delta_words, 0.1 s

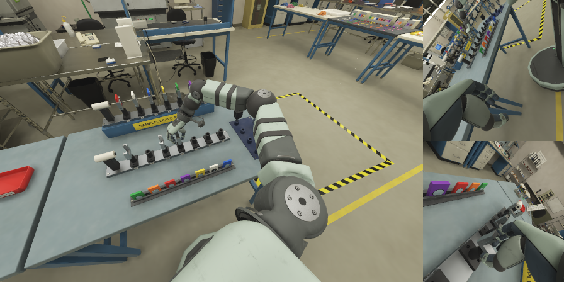R -157 515 432, -1 100 1, -88 0 -47, 24, tips 12 21 104, 17 57 105, 3 57 104, -11 56 102. L -457 445 -284, -2 99 -12, -20 -12 -97, 30, tips 13 -18 104, 17 -60 105, 3 -60 105, -11 -61 103. Base. Head -41 50. Camera 603, 0 77 64, 100 0 0

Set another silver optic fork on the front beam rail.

R right 0 open 5t500498500i500503500m500502501r500504500 L right 0 close 1t499500500i500500500m500500500r500500500 B500500500
